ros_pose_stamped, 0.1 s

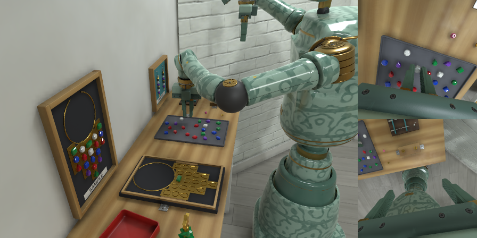R 334 -101 300, 0 0 -100, 0 -100 0, 110. L 518 157 49, 0 0 -100, -100 -7 0, 14. Base. Camera 301 1080 558, 23 -84 -49, -97 -25 -4
right_pose: {position: {x: 0.3337, y: -0.1006, z: 0.3003}, orientation: {x: -1.000, y: -0.001, z: 0.001, w: 0.000}}
right_gripper: {position: 0.1100}
left_pose: {position: {x: 0.5179, y: 0.1574, z: 0.0495}, orientation: {x: 0.732, y: -0.681, z: -0.003, w: 0.000}}
left_gripper: {position: 0.0143}
base: {forward: 0.0000, left: 0.0000, turn_left: 0.000}

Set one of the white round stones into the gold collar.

right_pose: {position: {x: 0.3335, y: -0.1000, z: 0.3004}, orientation: {x: -1.000, y: -0.001, z: 0.000, w: 0.000}}
left_pose: {position: {x: 0.5115, y: 0.2131, z: 0.0595}, orientation: {x: 0.741, y: -0.671, z: -0.003, w: 0.001}}
left_gripper: {position: 0.0080}
base: {forward: 0.0000, left: 0.0002, turn_left: 0.000}
